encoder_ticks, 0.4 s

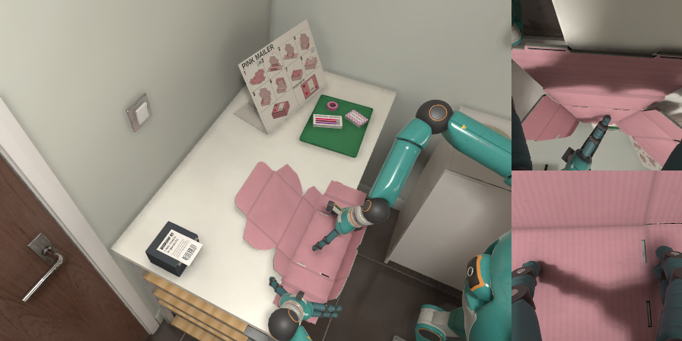R joints 118 43 -110 107 -122 61 13, 554 -65 819, 51 -3 -86, 1 -100 4, 126, tips 0 -76 145, 12 74 147, -12 75 146. L joints 63 58 -41 84 -74 71 25, 530 162 810, -5 -66 -75, 100 -3 -3, 126, tips 0 102 126, 12 -100 132, -12 -102 129. Torso joints 421. Base. Camera 487 572 1880, 28 -55 -78, -89 -45 0
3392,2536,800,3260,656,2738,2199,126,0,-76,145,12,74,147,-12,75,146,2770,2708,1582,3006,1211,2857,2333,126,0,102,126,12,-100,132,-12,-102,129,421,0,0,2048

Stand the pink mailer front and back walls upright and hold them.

3376,2538,796,3254,639,2718,2200,118,0,-71,147,12,74,146,-12,56,151,2802,2660,1566,2965,1196,2843,2359,126,0,102,126,12,-104,127,-12,-102,128,421,0,0,2048
